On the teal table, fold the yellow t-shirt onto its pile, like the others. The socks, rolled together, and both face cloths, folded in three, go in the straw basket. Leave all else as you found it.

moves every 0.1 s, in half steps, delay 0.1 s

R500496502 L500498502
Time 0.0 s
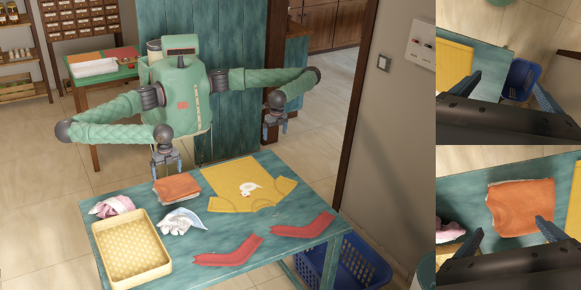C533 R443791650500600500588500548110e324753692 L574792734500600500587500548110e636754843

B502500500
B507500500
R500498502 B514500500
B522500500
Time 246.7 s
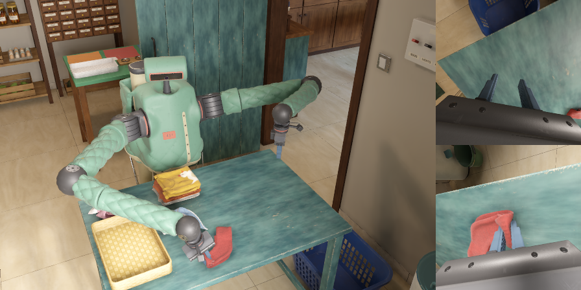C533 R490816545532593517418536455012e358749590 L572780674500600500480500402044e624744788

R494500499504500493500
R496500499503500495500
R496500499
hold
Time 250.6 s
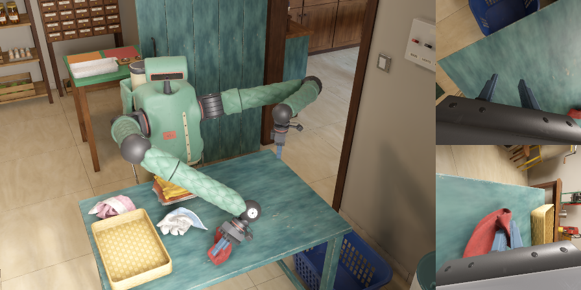C533 R496813549435558452453419465008e422720600 L572780674500600500480500402044e624744787

hold
hold
hold
R498498500500500500504
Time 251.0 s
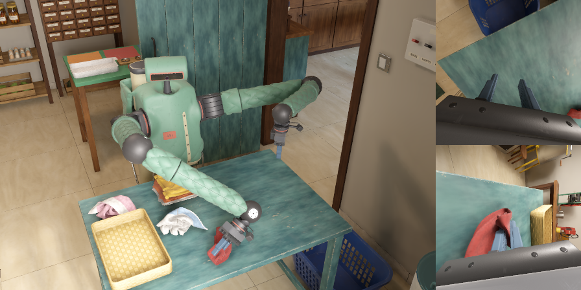C533 R496813549434557451454418466008e422720600 L572780674500600500480500402044e624744787

hold
hold
R496496501
R499494504
R504492507
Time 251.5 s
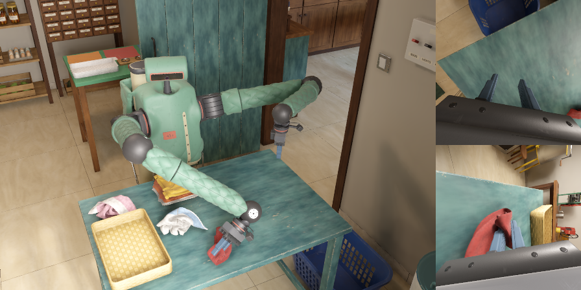C533 R496813549434557451454418466013e422720600 L572780674500600500480500402044e624744787

R511488510
R511486510
R511486510
R511486510501500498500
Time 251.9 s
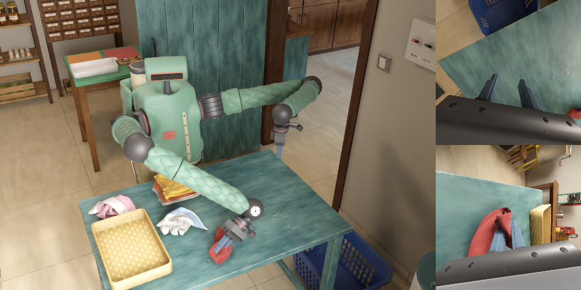C533 R498811551434557451454418466013e424719601 L572780674500600500480500402044e624744787

R511486510506500492500
R509488510512500483500
R508494508517500477503
R506498507519502475500
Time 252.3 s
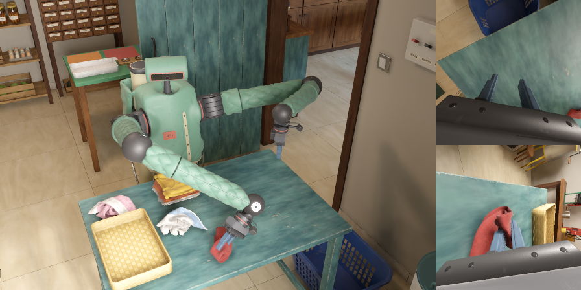C533 R501809553441567456446426460013e419719600 L572780674500600500480500402044e624744787

R503502505518502473500
R501504504520500470500e461520483
R499504502520500472500
R501502504520500472500
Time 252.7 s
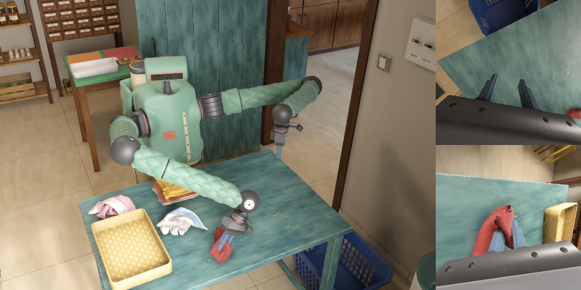C533 R502810554453581465434442452016e412720598 L572780674500600500480500402044e624744787

R500502502520500472504
R500502502520500472500
R500500502520500472500
R500500502520500472500
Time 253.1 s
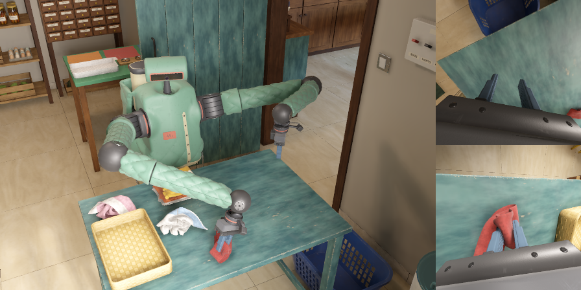C533 R503811554470593478425463445020e401724594 L572780674500600500480500402044e624744787

R499500502520500472504
R499498502520500472500
R500496502520500472500
R499498502518500473500
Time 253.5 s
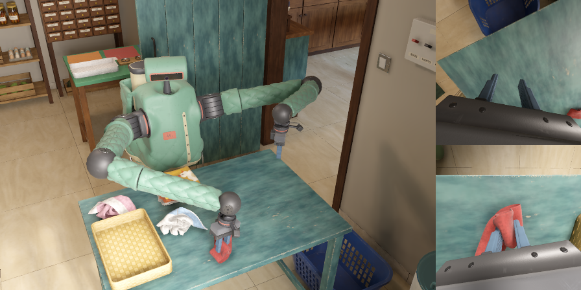C533 R503811555491599494420489441024e387732591 L572780674500600500480500402044e624744787

R498498500514500480500
R498496500508500490500
R499496502
R499496502
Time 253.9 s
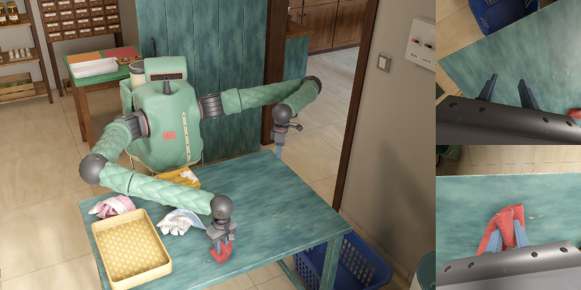C533 R503811555500600500419500441024e382735590 L572780674500600500480500402044e624744788

hold
hold
R496498499499500502500
R496498499497502505500
R493496498494502508500
